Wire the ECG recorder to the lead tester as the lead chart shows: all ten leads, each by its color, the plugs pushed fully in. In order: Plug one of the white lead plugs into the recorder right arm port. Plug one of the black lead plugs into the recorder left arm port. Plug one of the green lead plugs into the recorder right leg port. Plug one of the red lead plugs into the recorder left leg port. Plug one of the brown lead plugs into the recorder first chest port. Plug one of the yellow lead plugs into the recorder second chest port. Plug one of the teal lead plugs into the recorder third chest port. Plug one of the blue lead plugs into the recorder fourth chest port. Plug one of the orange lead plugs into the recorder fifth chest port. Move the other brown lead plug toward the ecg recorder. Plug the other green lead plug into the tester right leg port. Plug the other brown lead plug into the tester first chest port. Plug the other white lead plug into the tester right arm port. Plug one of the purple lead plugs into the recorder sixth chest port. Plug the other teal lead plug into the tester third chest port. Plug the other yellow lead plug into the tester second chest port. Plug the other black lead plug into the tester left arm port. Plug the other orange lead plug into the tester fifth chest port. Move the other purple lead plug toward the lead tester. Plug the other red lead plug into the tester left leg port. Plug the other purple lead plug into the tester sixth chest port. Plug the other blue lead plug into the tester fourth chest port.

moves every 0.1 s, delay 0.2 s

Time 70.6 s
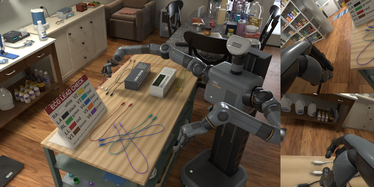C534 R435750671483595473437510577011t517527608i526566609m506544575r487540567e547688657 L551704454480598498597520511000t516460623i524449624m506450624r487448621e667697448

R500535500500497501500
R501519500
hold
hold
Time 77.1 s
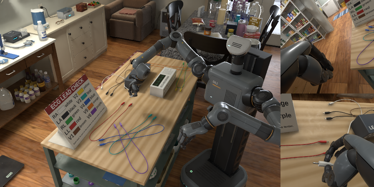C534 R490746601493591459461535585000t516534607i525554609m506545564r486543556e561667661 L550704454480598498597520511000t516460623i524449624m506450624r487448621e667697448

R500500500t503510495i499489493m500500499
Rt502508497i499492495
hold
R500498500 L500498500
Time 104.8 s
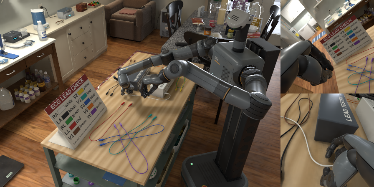C534 R471774653469594514566511575011t517527607i526566609m506544575r487540566e548690638 L510670505481598505594520471000t516458622i524447625m506449624r487448621e618651452

R500506500
R500506499
R500506499
R500500500
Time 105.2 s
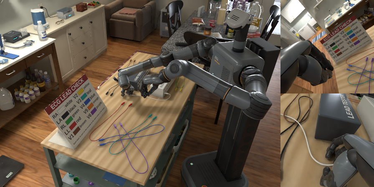C534 R471777654469594514566511575011t517527607i526566609m506544575r487540566e548691634 L510670505481598505594520471000t516458622i524447625m506449624r487448621e618651452

hold
hold
hold
hold
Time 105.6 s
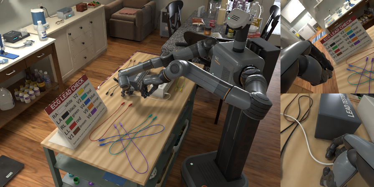C534 R471777654469594514565511575011t517527607i526566609m506544575r487540566e548691633 L510670505481598505594520471000t516458622i524447625m506449624r487448621e618651452

hold
hold
Rt500505500i499495500 Lt501500500
Lt501500500
Ri499495500 Lt500500499
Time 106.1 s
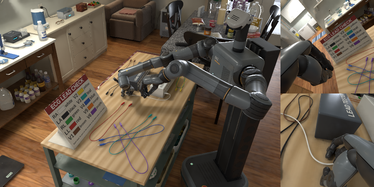C534 R471777654469594514565511575011t517527607i526566609m506544575r487540566e548691633 L510670505481598505594520471000t516458622i524447625m506449624r487448621e618651452

Ri499495500 Lt499500500
Ri499495500 Lt499500500
Rt500501500i499495500 Lt500500501
Rt500503500i499495500
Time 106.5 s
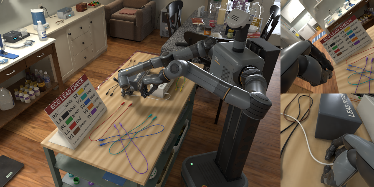C534 R471777654469594514565511575003t517532608i525559609m506544575r487540566e548691633 L510670505481598505594520471000t516458622i524447625m506449624r487448621e618651452

Rt500504500i499495500
Rt500504500i500496500
R500501501t500504500
Rt500504500i500496499
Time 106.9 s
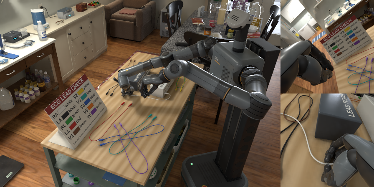C534 R471777654469594514565511575000t517535608i524553609m506544575r487540566e548691633 L510670505481598505594520471000t516458622i524447625m506449624r487448621e618651452

Rt500504500i500496498
Rt500504500
Rt500503499
Rt501509495i499491494m500500497r500500498
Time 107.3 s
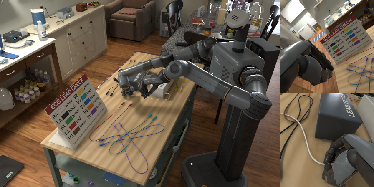C534 R471777654469594514565511575000t517538608i524550609m506544575r487540566e548691632 L510670505481598505594520471000t516458622i524447625m506449624r487448621e618651452

Rt502515491i499486489r500500497
Rt503516490i499484488m500500497
Rm500500497r500500497
Rt503513493i499488491m500500497r500500497
Rt503515492i499487490m500500497
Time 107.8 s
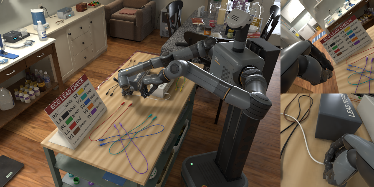C534 R471777654469594514565511575000t517540607i524548608m506544572r487540564e548691632 L510670505481598505594520471000t516458622i524447625m506449624r487448621e618651452

Rt504516491i499486489m500500497r500500497
Rm500500497
Rm500500497r500501497
Ri499486489m500500497
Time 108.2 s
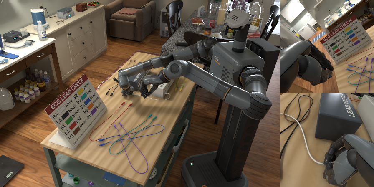C534 R471777654469594514565511575000t516541607i524548608m506544568r487540560e548691632 L510670505481598505594520471000t516458622i524447625m506449624r487448621e618651452

Rr500501498
R500500500t505515492i499486489m500501498r500501499
R500498500r500501499
R501496500r500501499
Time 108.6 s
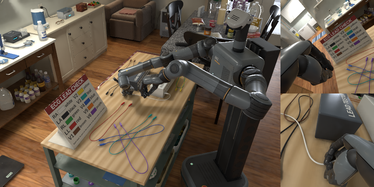C534 R471777654469594514565511575000t515542606i524547608m506544564r487542557e548691632 L510670505481598505594520471000t516458622i524447625m506449624r487448621e618651452

R501493501t505510495i499490492
R500491501t505506498i500494496m500500499r500501499
R499490500t505507497i500493495
R500489499t505509495i499491493
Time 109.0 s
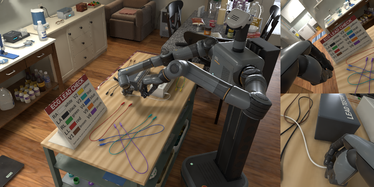C534 R471775654469594514565511575000t514543606i524546607m506545563r486543556e548691636 L509670505481598505594520471000t516458622i524447625m506449624r487448621e618651452

R500489500t505511494i499489491
R500491500t503498501i500503501m500499504r500498504
R500495500t503499501m500499507r500498506
Rt503502499i500500499m500499507r500498506
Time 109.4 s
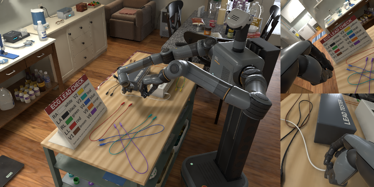C534 R471771654469594514565511575000t514542606i524547608m506545563r486543556e549689641 L510670505481598505594520471000t516458622i524447625m506449624r487448621e618651452

Rt503509496i499493495m500501499r500501499
Rt503505497i500496497m500500497r500500497
Rt502500500i500500499m500500497r500500497
Rt502499500i500501500r500500499
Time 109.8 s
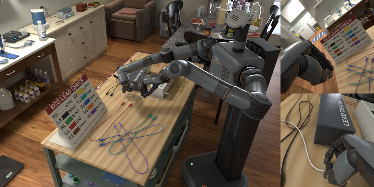C534 R471770654469594514565511575000t515542607i524549608m506544567r487542560e549688642 L510670505481598505594520471000t516458622i524447625m506449624r487448621e618651452

Rm500500502r500500502
R500491500t501499500i500501500
R500476500499498500500t501493501i501507501m500500505r500499504
R499460502498491499500t501487501i502514501m500500506r500499505
R499448503497481497500t500486502i501514501m500500506r500499505
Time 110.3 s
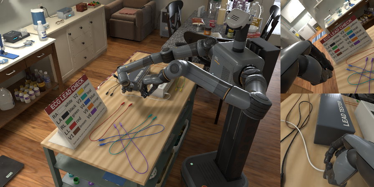C534 R471769654469594514565511575000t516541607i524551609m506544567r487542560e549687643 L509670505481598505594520471000t516458622i524447625m506449624r487448621e618651452

R505446502496474495500t500491501i501509500m500500504r500500504
R516451500495470493500t500496499
R529463498496468492500t501500499r500500501
R540478497497467492500
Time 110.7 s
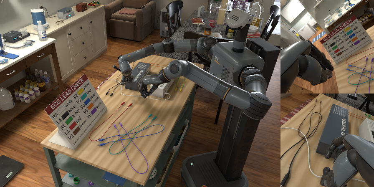C534 R472749654470595502545512588011t516527609i526565610m506544574r487540565e553676661 L509670505481598505594520471000t516458622i524447625m506449624r487448621e618651452

R546493496498466492500i500499500
R547502495499466491500
R543514495500466491500
R535528495500466491500
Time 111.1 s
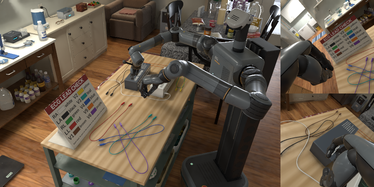C534 R489738652484598487499513599012t517527608i526566609m506544575r487540566e567663680 L510670505481598506594520471000t516458622i524447625m506449624r487448621e618651452

R523542496501467491500
R509553498503468492500
R500554499503472494500
R499547499502479496500
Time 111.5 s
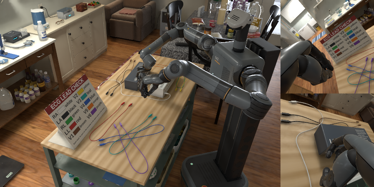C534 R505750650505599486452515586011t517527608i526565609m506544575r487540566e577660687 L510670505481598506594520471000t516458622i524447625m506449624r487448621e618651452

R499532500501488498500
R500514500
R500503500500499500500
hold
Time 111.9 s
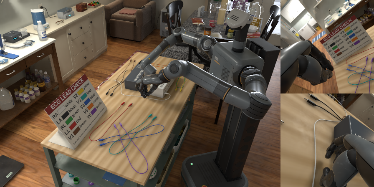C534 R505769650516598492428517567011t517527608i526565609m506544575r487540566e573669685 L509670505481598505594520471000t516458622i524447625m506449624r487448621e618651452

hold
R500501500
R500503500
R500505500
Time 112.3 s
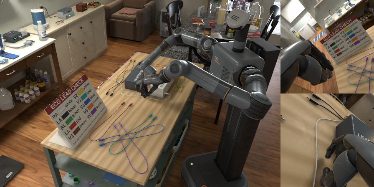C534 R505770650516598493427517567011t517527608i526565609m506544575r487540566e573669684 L510670505481598505594520471000t516458622i524447625m506449624r487448621e618651452

R500505500501500501500
R500506501
R500506501
R500506500
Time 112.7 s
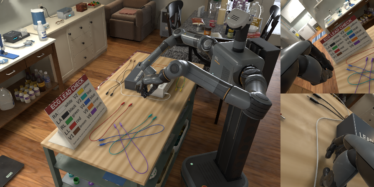C534 R505772650515599493427516567011t517527608i526565609m506544575r487540566e573670684 L510670505481598505594520471000t516458622i524447625m506449624r487448621e618651452

R500505500
R500505500
R500505500
R500506500
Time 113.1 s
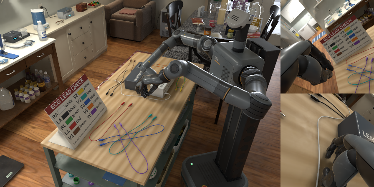C534 R505774650515599493427516567011t517527608i526565609m506544575r487540566e572672684 L510670505481598505594520471000t516458622i524447625m506449624r487448621e618651452

R500506500
R500505500
R500500500
hold
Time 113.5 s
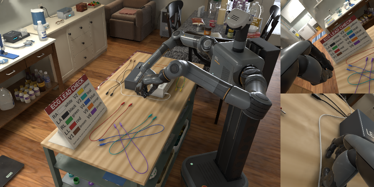C534 R505777650515599493427516567011t517527608i526565609m506544575r487540566e572673683 L510670505481598505594520471000t516458622i524447625m506449624r487448621e618651452

Ri500501500
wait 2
Li500503499
hold
R502500497
R504501492
